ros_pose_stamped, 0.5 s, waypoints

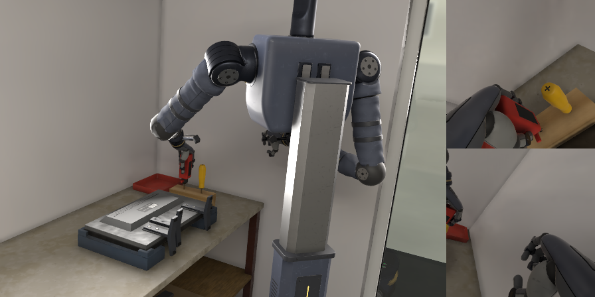R 469 -101 291, 56 10 -82, 81 14 57, 16, tips 17 25 107, 17 69 108, 6 43 74, -10 40 66, -22 39 59. L 623 193 161, 2 1 -100, -74 67 -1, 36, tips 15 -22 124, 21 -73 125, 4 -73 125, -12 -69 120, -28 -69 109. Base. Camera -1246 639 794, 92 -30 -27, -29 -95 7
right_pose: {position: {x: 0.4694, y: -0.1013, z: 0.2907}, orientation: {x: 0.613, y: 0.732, z: 0.228, w: 0.192}}
right_gripper: {position: 0.0159}
right_thumb: {thumb_x: 0.0173, thumb_y: 0.0250, thumb_z: 0.1067}
right_index: {index_x: 0.0172, index_y: 0.0686, index_z: 0.1079}
right_middle: {middle_x: 0.0064, middle_y: 0.0434, middle_z: 0.0739}
right_ring: {ring_x: -0.0097, ring_y: 0.0402, ring_z: 0.0660}
right_little: {little_x: -0.0216, little_y: 0.0389, little_z: 0.0593}
left_pose: {position: {x: 0.6229, y: 0.1927, z: 0.1615}, orientation: {x: -0.403, y: 0.915, z: 0.000, w: 0.010}}
left_gripper: {position: 0.0362}
left_thumb: {thumb_x: 0.0151, thumb_y: -0.0217, thumb_z: 0.1242}
left_index: {index_x: 0.0207, index_y: -0.0729, index_z: 0.1252}
left_middle: {middle_x: 0.0043, middle_y: -0.0729, middle_z: 0.1254}
left_ring: {ring_x: -0.0124, ring_y: -0.0692, ring_z: 0.1205}
left_little: {little_x: -0.0279, little_y: -0.0691, little_z: 0.1093}
base: {forward: 0.0000, left: 0.0000, turn_left: 0.000}

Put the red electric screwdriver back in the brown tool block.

right_pose: {position: {x: 0.4691, y: -0.1015, z: 0.2908}, orientation: {x: 0.613, y: 0.732, z: 0.229, w: 0.192}}
right_gripper: {position: 0.0158}
right_thumb: {thumb_x: 0.0178, thumb_y: 0.0252, thumb_z: 0.1063}
right_middle: {middle_x: 0.0064, middle_y: 0.0432, middle_z: 0.0737}
right_ring: {ring_x: -0.0097, ring_y: 0.0402, ring_z: 0.0662}
right_little: {little_x: -0.0215, little_y: 0.0389, little_z: 0.0593}
left_pose: {position: {x: 0.6224, y: 0.1929, z: 0.1594}, orientation: {x: -0.404, y: 0.915, z: -0.001, w: 0.011}}
left_gripper: {position: 0.0400}
left_thumb: {thumb_x: 0.0150, thumb_y: -0.0191, thumb_z: 0.1243}
left_index: {index_x: 0.0208, index_y: -0.0753, index_z: 0.1254}
left_middle: {middle_x: 0.0043, middle_y: -0.0752, middle_z: 0.1256}
left_ring: {ring_x: -0.0127, ring_y: -0.0714, ring_z: 0.1206}
left_little: {little_x: -0.0279, little_y: -0.0720, little_z: 0.1093}
